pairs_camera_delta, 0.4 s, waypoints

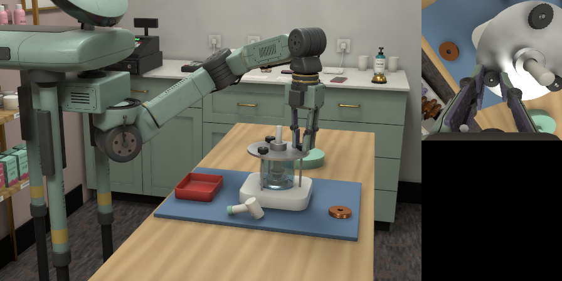R 227 4 1412, 0 96 28, -76 -18 62, 23. Base. Camera 564, 0 -96 -28

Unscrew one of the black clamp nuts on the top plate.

position x=+0 y=+1 z=+0 rotation rx=+0.2 ry=-29.5 rz=-8.6 grip=+15
